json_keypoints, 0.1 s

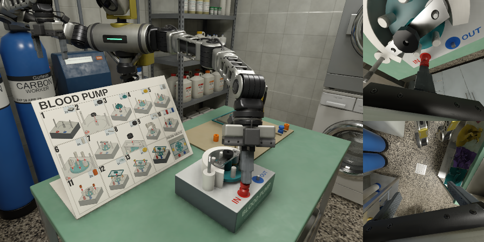R 292 -175 314, 1 0 -100, 0 100 0, 110. L 575 601 115, 42 10 -90, -23 97 0, 0. Base. Camera 1026 580 440, -88 -26 -40, -29 96 1
{"right": {"points": [291.4, -174.9, 433.6, 292.0, -239.5, 313.4, 292.2, -109.5, 313.8]}, "left": {"points": [524.6, 589.3, 223.1, 572.3, 610.9, 114.7, 576.9, 591.4, 114.7]}, "base": [0.0, 0.0, 0.000]}

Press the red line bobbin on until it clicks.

{"right": {"points": [294.9, -171.6, 434.0, 295.2, -236.6, 314.0, 295.3, -106.6, 314.0]}, "left": {"points": [527.2, 589.9, 228.4, 572.6, 611.0, 118.9, 577.1, 591.5, 118.8]}}
